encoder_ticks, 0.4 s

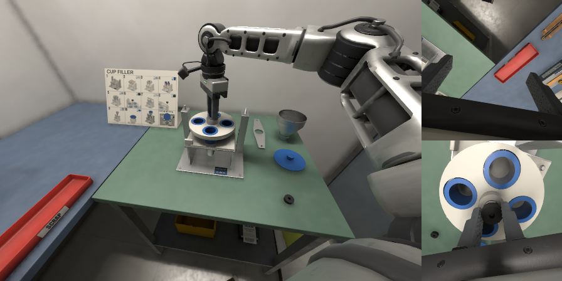R joints 110 35 -103 78 -74 92 -47, 520 -197 218, 0 0 -100, 100 -2 0, 28. L joints -14 143 63 94 -32 111 -127, 287 185 475, 0 0 -100, 0 100 0, 110. Torso joints 425. Base. Head -22 40. Camera 119 -31 457, 71 -28 -64, -37 -93 0
3297,2441,877,2934,1208,3094,1509,28,1883,3672,2762,3117,1688,3308,604,110,425,0,0,2048,1802,2503

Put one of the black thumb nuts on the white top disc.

3314,2440,849,2938,1224,3077,2083,22,1883,3673,2763,3116,1689,3308,604,110,425,0,0,2048,1801,2503
